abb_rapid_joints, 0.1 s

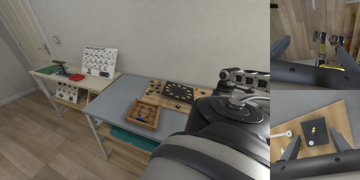R joints 84 135 -100 85 85 -82 -61, -25 -686 40, -20 -5 -98, -21 98 0, 68. L joints 135 59 -100 104 120 -112 49, 360 279 317, 0 0 -100, 0 -100 0, 110. Torso joints 378. Base. Head -49 34. Camera 98 -66 429, 54 -62 -57, -75 -66 0
T_ROB_R: MoveAbsJ [83.8,134.8,-99.6,85.2,84.8,-82.0,-60.7], vmax, fine, tool0;
T_ROB_R: g_MoveTo 67.7;
T_ROB_L: MoveAbsJ [135.1,58.9,-100.2,103.9,120.3,-111.7,48.9], vmax, fine, tool0;
T_ROB_L: g_MoveTo 110.0;
Set_torso [378.0];
Set_base [0.0,0.0,0.0];
Set_head [-48.8,34.4];

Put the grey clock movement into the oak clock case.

T_ROB_R: MoveAbsJ [84.5,135.0,-101.3,85.1,84.5,-80.8,-60.9], vmax, fine, tool0;
